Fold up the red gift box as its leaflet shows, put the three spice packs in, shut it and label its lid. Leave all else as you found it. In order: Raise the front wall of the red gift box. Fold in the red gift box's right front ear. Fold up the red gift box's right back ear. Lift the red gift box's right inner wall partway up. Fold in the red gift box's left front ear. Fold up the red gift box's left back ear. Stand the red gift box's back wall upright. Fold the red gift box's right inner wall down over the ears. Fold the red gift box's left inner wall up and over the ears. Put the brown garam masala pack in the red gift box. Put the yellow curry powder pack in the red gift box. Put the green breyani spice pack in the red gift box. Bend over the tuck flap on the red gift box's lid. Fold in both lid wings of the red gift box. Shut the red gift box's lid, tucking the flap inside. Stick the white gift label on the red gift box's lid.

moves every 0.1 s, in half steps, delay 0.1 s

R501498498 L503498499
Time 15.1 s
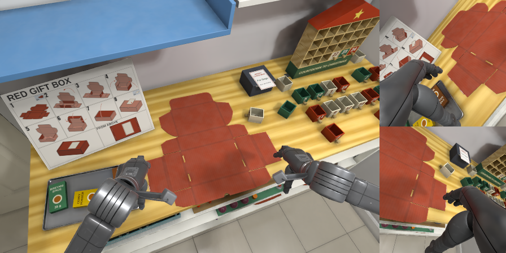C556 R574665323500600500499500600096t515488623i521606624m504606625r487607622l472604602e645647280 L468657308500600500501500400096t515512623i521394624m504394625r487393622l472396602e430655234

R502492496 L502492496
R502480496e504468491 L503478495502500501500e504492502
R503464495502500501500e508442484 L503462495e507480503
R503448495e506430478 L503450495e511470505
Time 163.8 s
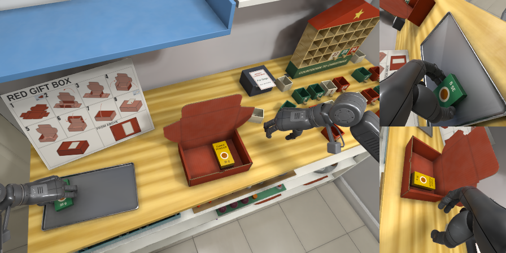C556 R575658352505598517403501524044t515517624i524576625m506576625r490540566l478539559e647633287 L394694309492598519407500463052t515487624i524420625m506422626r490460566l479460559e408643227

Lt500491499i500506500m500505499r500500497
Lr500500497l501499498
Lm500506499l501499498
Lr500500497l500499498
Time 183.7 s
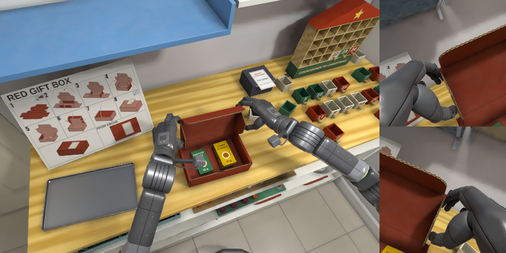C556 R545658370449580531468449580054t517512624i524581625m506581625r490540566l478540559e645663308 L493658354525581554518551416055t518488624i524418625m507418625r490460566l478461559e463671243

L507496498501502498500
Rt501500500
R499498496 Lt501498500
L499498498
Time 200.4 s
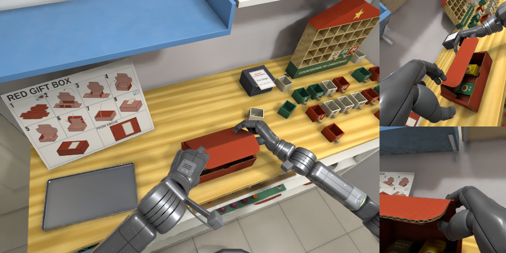C556 R544669360417549525482434573003t511540622i523558623m506558628r490543556l478542551e650679287 L508646318509596528466529411054t515488624i524419625m506419625r490459566l478461559e439638238

R502512501 L538470563500460492500e545486592
L540474559500460492500e550488587
L541482553500460494500
L542492543500460494500
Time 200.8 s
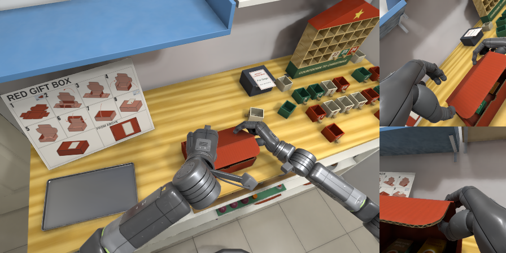C556 R544670360417549525482433572003t511540622i523558623m506558628r490543556l478542551e650679286 L516640331506595529495530405054t515488624i524419625m506419625r490459566l478461559e449635257

L545502531500460494500
L547510524500462492500
L550512520500462492500
Rm500486495 L549516518500462494500e570496553
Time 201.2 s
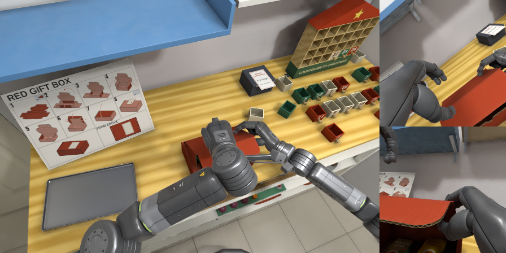C556 R544670360417549525482433572003t511540622i523558623m506558628r490543556l478542551e650679286 L525642337503595530523529407054t515488624i524419625m506419625r490459566l478461559e463636270

L553526517500464494500e565478549
L557542518499470496500e559472542
L547540517499480496500e546478529
R500508500 L523520508501490498500
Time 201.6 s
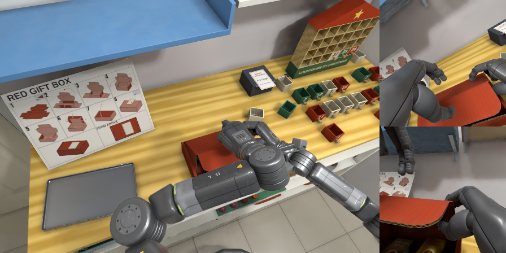C556 R544670360417549525482433572003t511540622i523558623m508558629r490543556l478542551e650679286 L537649340499595530543527414054t515488624i524419625m506419625r490459566l478461559e475631279

hold
hold
hold
hold
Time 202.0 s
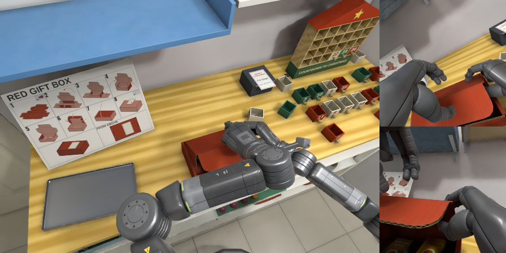C556 R544670360417549525482433572003t511541622i523558623m508558629r490543556l478542551e650679286 L537650341499595530545527415054t515488624i524419625m506419625r490459566l478461559e476631279

hold
hold
L497500497
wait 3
L496520505495500496500
L493542510489500495500
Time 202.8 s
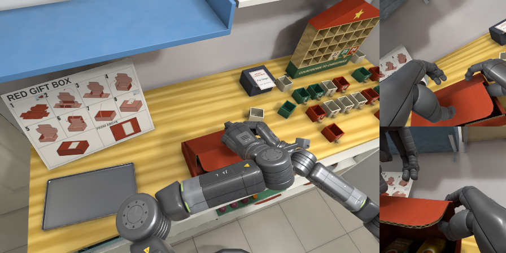C556 R544670360417549525482433572003t511541622i523558623m508558629r490543556l478542551e650679286 L537650340499595530545527415054t515488624i524419625m506419625r490459566l478461559e476632279

Rt500514494m497485494 L492546514487500494500
L492536512491500495500
L492532514491500493500
L490532520490500493500
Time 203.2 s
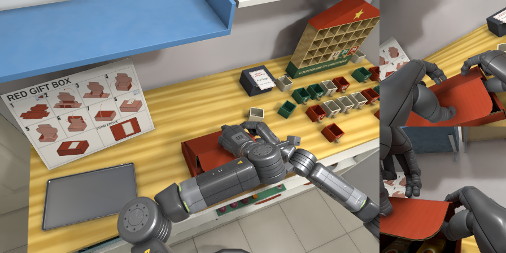C556 R544670360417549525482433572003t511540622i523558623m507558629r490543556l478542551e650679286 L536659343503597522546518413055t515489624i524419625m506419625r490459566l478461559e476636277

L489532526488500492500t500498500
L487530530487500494500
L485526531489500495500t501495500e503498503
L486520529491498493500
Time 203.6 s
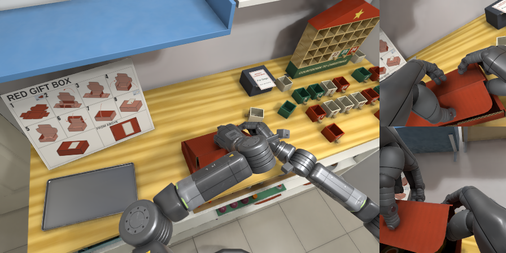C556 R544671360417550525482433572003t510540622i523557623m506558629r490543556l478542551e650679286 L534665348508599513546508412059t514492624i524419625m506419625r490459566l478461559e477638278

L488512520495498496500t501492500
Lt502490500
L497500503t502489500
Lt502488500
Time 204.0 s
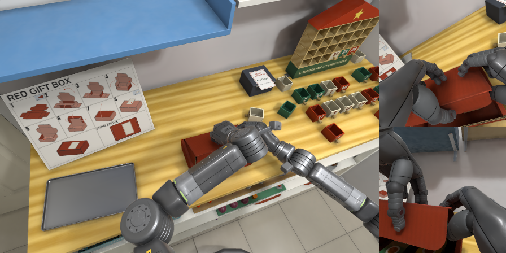C556 R544671360417550525482433572003t509540622i523557623m506558629r490543556l478542551e650679286 L533667350511599508547503412060t514494624i524419625m506419625r490459566l478461559e477638278

Lt502487500
R501500498t501508497m500492497 L498502501502500501500t503485500
R504500499t501500500m500499500 L499508498504502501500t503484500
R512500503t500499500i500501500m500501500 L499512496
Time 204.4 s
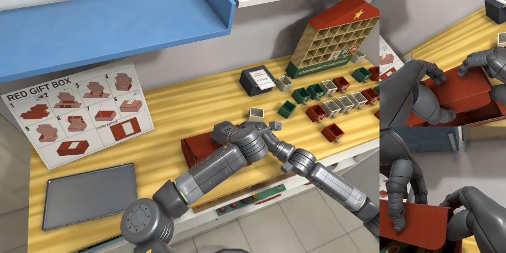C556 R544671360417550525482433572005t510539622i523557623m507559629r490543556l478542551e651679286 L533668350511599509546503411057t514490624i524419625m506418625r490459566l478461559e477638278

R525500507t500499500i500502500m499501500 L499512498504502501500t502494500i500502500m500503500
R545496517t500499499i500503500m499501499 L499512498t500494499i500505499m499507499r500500498l501499498
R563488526t500499500i500504501m499501499 L499512498t500495500i500504500m499506500r500500497
R572476539501502498500t502492500i501511501m500509497r500499502l501498502 L499512496501500502500l501500497
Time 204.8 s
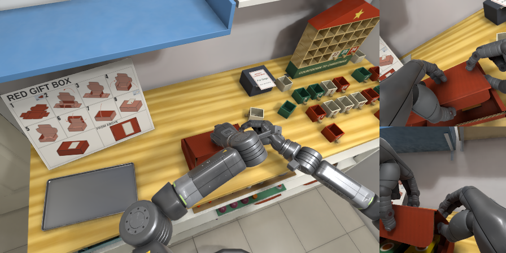C556 R553670363417550525482434573010t509536622i523561623m506561629r490543556l478542551e659673288 L534669350510599511545506411056t515491624i524423625m506418624r490459564l479460558e476639277

R571462549501502496500t504489501i501512502m500511497r500497504l501498503 L500516494503500503500r500500497l500500498
R559458548501506488500t504491501m500507497r500498506l500498506 L500518494506500502500r500500497l500500498
R545464540505510474500t503495501i500503501m500502499r500499503l500499505 L500520492511500505500l500499498
R527472528507514467500t502498501i500499501m500499500r500500502 L501524490515500506500r500499498
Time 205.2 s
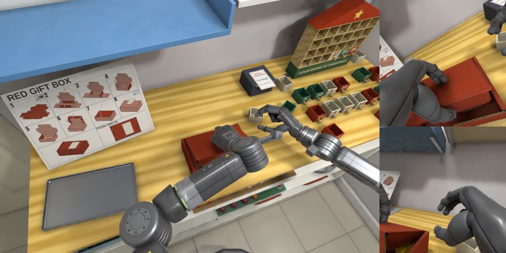C556 R567663373423557529478434572031t514525624i524572625m506571625r490540562l478539557e669658293 L534671349506598518544513411057t514492625i524423625m506418624r490460561l478460555e476641276

R519478522508514465500i500497501r500500502l501500502 L501524490515500506500
R514480518507514467500i500497500l501500502 L500524492515500506500t501491499r500499500
R512482516507516467500r500500502 L500522492512500508500
R511484513506516464500r500500502l500500501 L500518494509500505500
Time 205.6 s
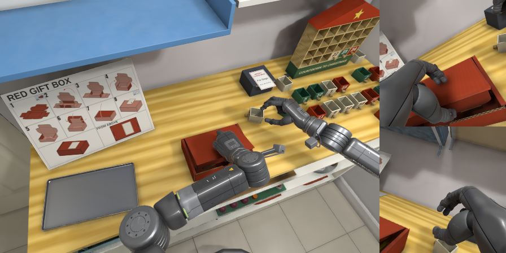C556 R571660378443572540470437572030t515524624i524569625m506570626r490540564l479539559e669654297 L534675348500596529543526414057t515492624i524423625m506418625r490459560l478460554e475644274

R511484513506514464500r500500502e493478525
R510484515508514465500e489478526
R510486515507514467500
R507488512505512474500 Lr500500499
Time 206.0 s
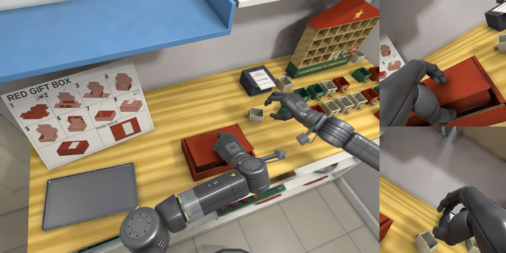C556 R575657381467581548463442572030t515524624i524569625m506570626r490540566l479539560e666651302 L535675348499595532542529414057t515492624i524423625m506417625r490459560l478460554e475645274

R503494505502506486500 Lr500499498l500500499
Lt500492500i500499500m500504500
hold
Lt500493500
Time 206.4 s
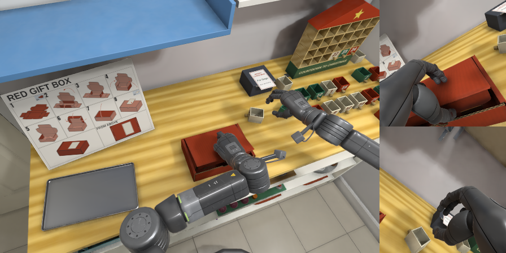C556 R576657382473583550461444573030t515524624i524569625m506570626r490540566l479539560e665650303 L535675348499595532542529414058t515492624i524422625m506417624r490458558l478460553e475645274

Lt501491500m500505500
hold
R496498501
hold
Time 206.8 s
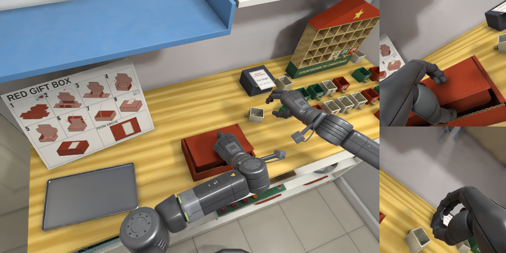C556 R575657382473582550461443573030t515524624i524569625m506570626r490540566l479539560e665650303 L534676348499595532542529414058t515492624i524422625m506417624r490458558l478460553e475645274

Lr500501501
hold
Ll501500501
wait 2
L499504498497498497500t500495500i500497500m500501501r500500502l500500501
L502502494491498495500t500502500i500490500m500495501r500502503l500500502
L502500494482500491500t500506500i500486500m500491501r500502504
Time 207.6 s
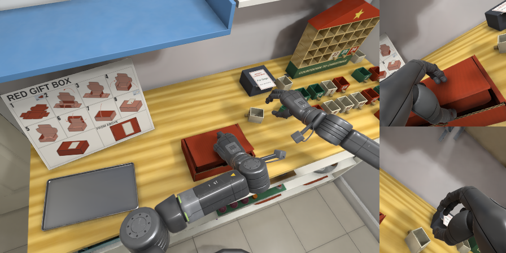C556 R575657382473582550461443573030t515524624i524569625m506570626r490540566l479539560e665650303 L535676347500595531543528414060t515493624i524420625m507416624r490459561l478460555e475645274

L500498494473500486500t501506500i500489500m500491501l500500502
L500498494469500483500m499494501r500500502e502488507
L502500492471500484500m499497501r500500502l500500502
L500500494473500486500
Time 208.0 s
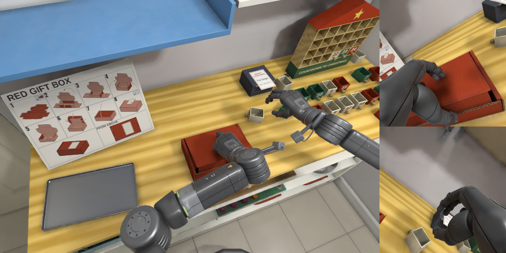C556 R575657382473583550461444573030t515524624i524569625m506570626r490540566l479539560e665650304 L535675346508599514545509411079t515500624i524407626m507406625r490461564l478460557e476643275

L500504494473500486500t500499500r500499501
L500506494479500488500m499501500r500499501l500501501
L499510496484500491500m499503500
L499512496489500495500m499504500
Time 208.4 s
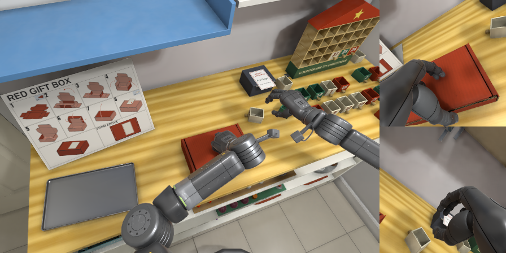C556 R575657382473583550461444573030t515524624i524569625m506570626r490540566l479539560e665650304 L536676345516599499545492411080t515500624i524407626m507402625r490460566l478460558e477643276

L499510496493500496500m499505501l501500501
L502494494m499505501
L502476494496500499500m500506501
L501442496
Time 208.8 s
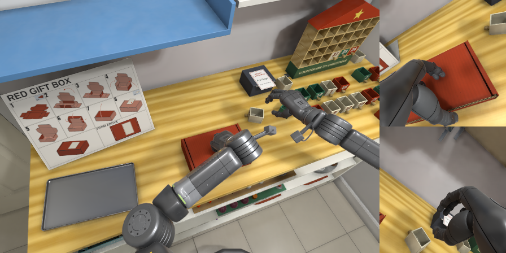C556 R575657382473583550461444573030t515524624i524569625m506570626r490540566l479539560e665650304 L536676345518598494544486411078t515499624i524407626m506407626r490460566l479461560e478642276

L499420498m501500500e502456515
L499440496m500498500e501464513
hold
R497498497
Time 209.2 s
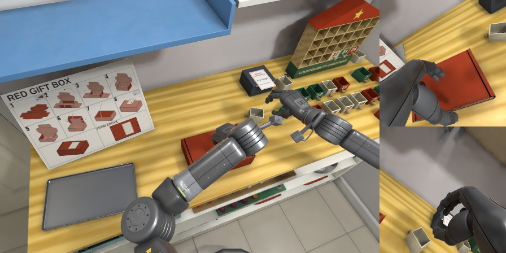C556 R575657382473583550461444573030t515524624i524569625m506570626r490540566l479539560e665651304 L536664345518598494545486412077t515499624i524407626m506408626r490460566l479461560e477636278

hold
hold
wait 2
L501496496
hold
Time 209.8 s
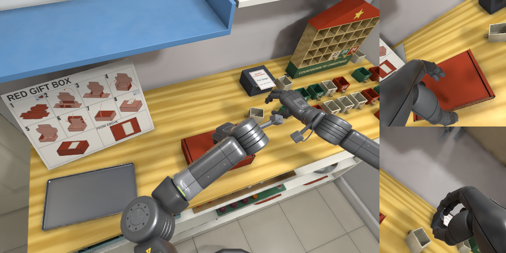C556 R575657382473583550461444573030t515524624i524569625m506570626r490540566l479539560e665651304 L536664344518598493545486412077t515499624i524407626m506407626r490460566l479461560e478636279

hold
hold
R516506532495508496500 L487498501500516500500t500497500i500502500m500502500
R533516567489516495500 L476500504501530502500t500495500i500504500m500505500
R541522584491518495500 L469500506501536502500t500495500i500504500
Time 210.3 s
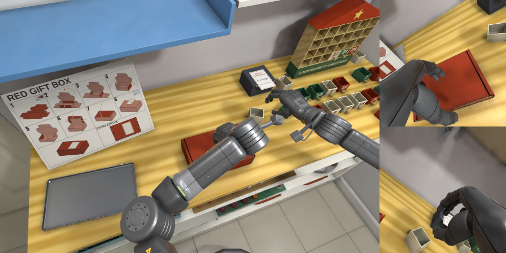C556 R578658387476584548463446576030t515524624i524569625m506570626r490540566l479539560e663650306 L535664345517598492538486409075t515498624i524408625m506408626r490460566l479461560e475636277

R541524582500516500500 L471500506501538502500t500495500i500504500m500505500
R543522576513512504500 L473500507501538502500t500495500i500505500m500505500
R543522570524508509500 L476500506501538502500t500495500m500505500
R535526566530504511500 L474500505501538502500t500495500i500505500m500505500
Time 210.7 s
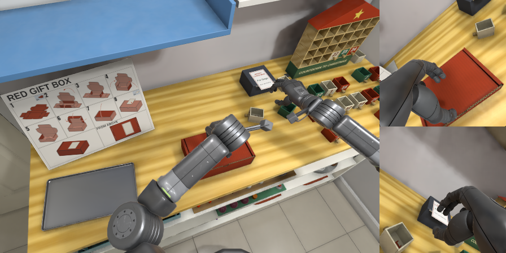C556 R586663405480583553471444577030t515524624i524569625m506570626r490540566l479539560e659654306 L529665347513599489512487402062t515492624i524414625m506415626r490460566l479461560e470636274

R528528562532502511500 L472498505501538502500t500495500i500505500m500505500
R515536556524500509500 L472500505501538502500i500505500m500506500
R502542551517500507500 L471500506501538502500t500496500i500505500m500506500
R491544545510500503500 L473500507499538502500t500496500i500505500m500506500
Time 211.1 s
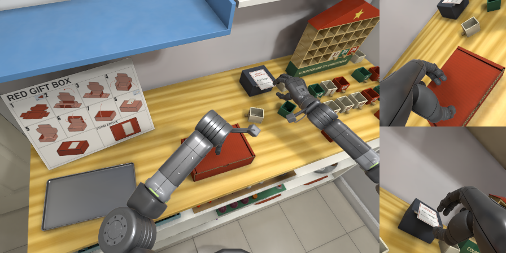C556 R591671418475570567476428566030t515524624i524569625m506570626r490540566l479539560e652662305 L523665348507599487485488402050t515486624i524420626m506422626r490460566l479461560e466636272

R487542538 L474498505501536502500t500496500i500505500m500506500
R490526520 L474498505501536502500t499496500i500505500m500506500
L474500503501538502500t499496500i500505500m500506500
R501496498 L474500503501538502500t500496500i500505500m500506500
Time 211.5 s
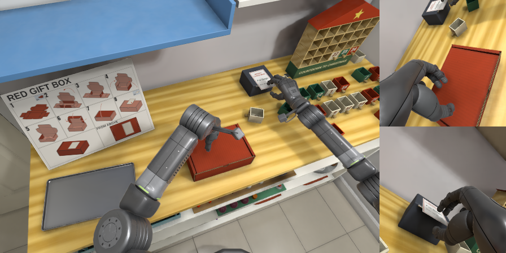C556 R589678425474568569477426564030t515524624i524569625m506570626r490540566l479539560e645665308 L517666350502599486460487409039t515482624i524427626m506429626r490460566l479461560e465635272

L474500505501538502500t500496500i500506500m500506500
L471500506501538502500t500496500i500506500m500506500e503486505
L474500505501538502500t500496500i500506500m500506500
L474498505501538502500t500495500i500506500m500506500
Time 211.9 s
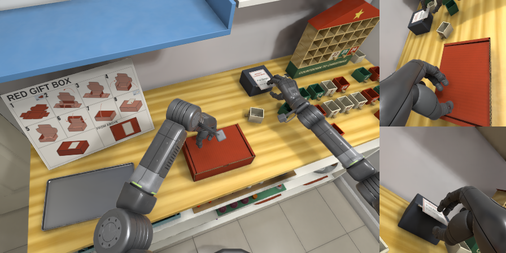C556 R590678425475568569477426564030t515524624i524569625m506570626r490540566l479539560e645665308 L513666351497599486439487422028t515477624i524433626m506436626r490460566l479461560e465634272

L474500503501538502500t500495500i500506500m500506500
L472500503501538504500t500495500i500506500m500506499
L474500503501536502500t500495500i500506500m500506499
L483498501501524502500t500495500i500506500m500506500
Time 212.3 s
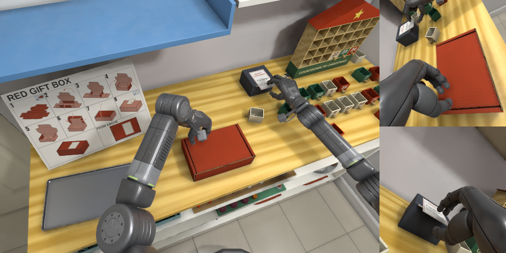C556 R590678425475568569477426564030t515524624i524569625m506570626r490540566l479539560e645665308 L506666353491599489419486443013t515471624i524441626m506445625r490460566l479461560e468631275

Lt500495500i500506500
Lt500495500i500506500
Lt500495500
L499498498t500494500
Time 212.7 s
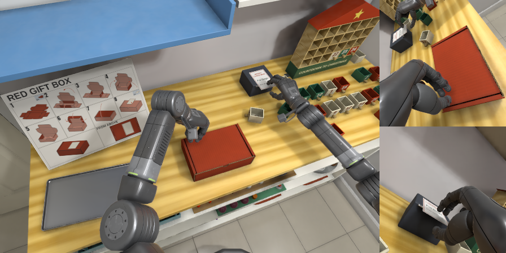C556 R590678425475568569477426564030t515524624i524569625m506570626r490540566l479539560e645665308 L505666353489599490415486449001t515465625i524448626m506450626r490460566l479461560e469630275

Lt500494500
Lt500494500
R501496496 Lt500495499i499502499m500502499
Lt500493497i499504498m500504498r500500498l500500498
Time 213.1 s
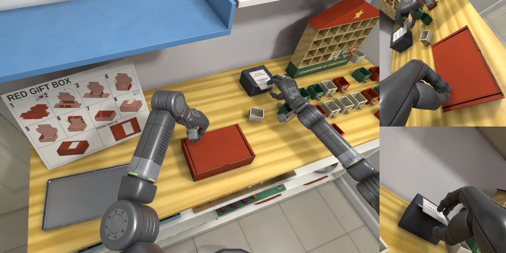C556 R590678425475568569477426564030t515524624i524569625m506570626r490540566l479539560e645665307 L505666353489599490415486449000t515459625i524449626m506449626r490460566l479461560e469630275

Lr500500497
Lt500497499i500501499m500501499r500500497l500500497
R499496498 Lt500497499i499501500m500501499r500500497
Ll500500498
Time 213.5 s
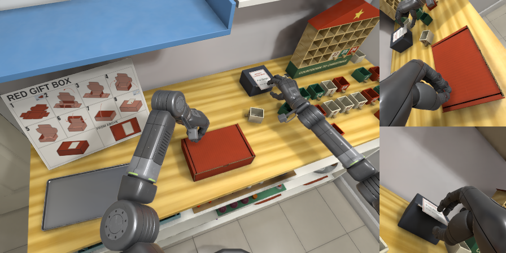C556 R590678425475568569477426564030t515524624i524569625m506570626r490540566l479539560e645665307 L505666353489599490415486449000t515459624i524450625m506450625r490460563l479461557e469630275

R496496505 Lr500499498l500499498
R491500518
R486500529
R485500531 Li500502499
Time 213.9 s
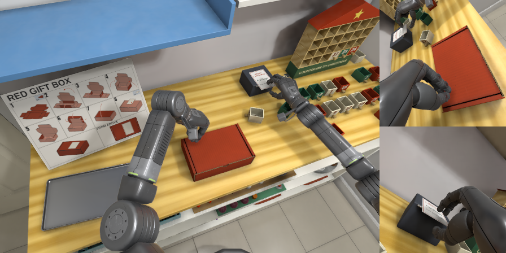C556 R589678428475568569477426564030t515524624i524569625m506570626r490540566l479539560e641663310 L505666353489599490415486449000t515459624i523450626m506450625r490459561l478460555e469630275

R489494526
R492486514
R498482506
hold
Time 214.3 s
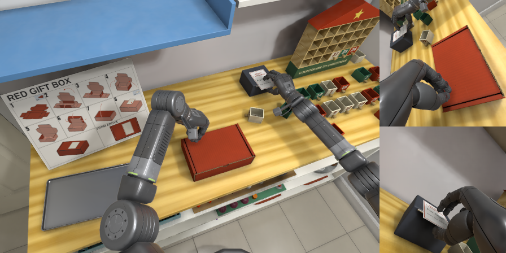C556 R587677433474568569477426564030t515524624i524569625m506570626r490540566l479539560e638660314 L505666354489599490415486449000t515459624i524450625m506450625r490459561l478460555e469630275

hold
hold
R497500495t500503500i500498500m500496499
R498502491t500505500i500496500m500494499
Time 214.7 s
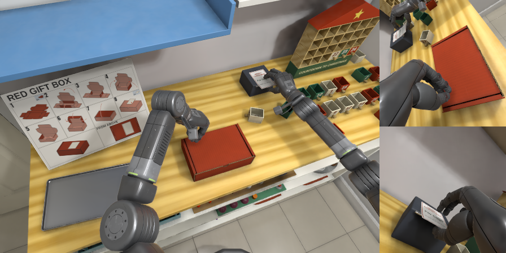C556 R587677433475568569477426564030t515524624i524569625m506570626r490540566l479539560e638660314 L505666353489599490415486449000t515459624i524450625m506450625r490459561l478460555e469630275

R501502490t500505500i500496500
Rt500505500i500495500m500495500
R502498494t500504500i500495500m500496500
R500498494t500504500i500495500m500496500
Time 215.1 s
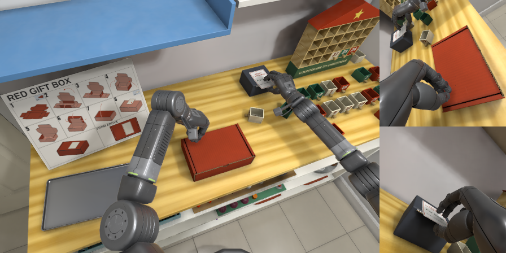C556 R587678432475568569477426564018t515531624i524563625m506563625r490540566l479539560e639661313 L505666353489599490415486449000t515459624i524450625m506450625r490459561l478460555e469630275

R500498494t500504500i500495500m500496500
R500498494t500504500i500495500m500496500
Rt500505500i500495500m500496500
Rt500505500i500495500m500496500
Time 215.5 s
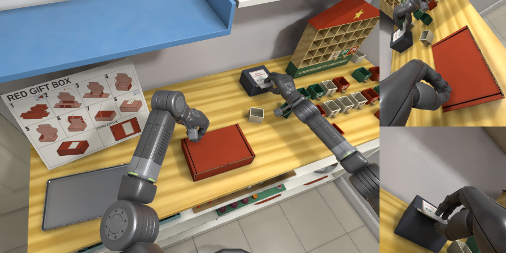C556 R587678431475568569477426564007t515535624i524557625m506558625r490540566l479539560e639662312 L505666353489599490415486449000t515459624i524450625m506450625r490459561l478460555e469630275

Rt500505500i500495500m500496500
R499496498i500499500m500496500
Rt500503499i499498499m500499499
Rt501507497i499495498m500498498r500500499l500500499
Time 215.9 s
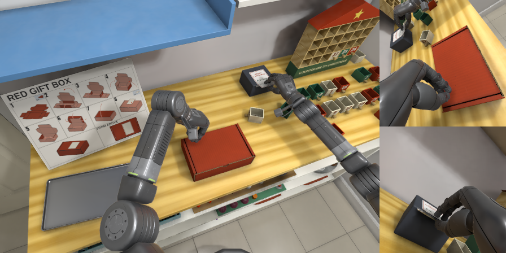C556 R588678431475567569477426564001t515539625i524555626m506555626r490540566l479539560e639662312 L505666353489599490415486449000t515459624i524450625m506450625r490459561l478460555e469630275

Rt501511496i498493497m500496497r500500497l501500497
Ri498493497m500495497
R499496498i498493497r500500497l501501497
R499486498t501508497r500500497l501501497
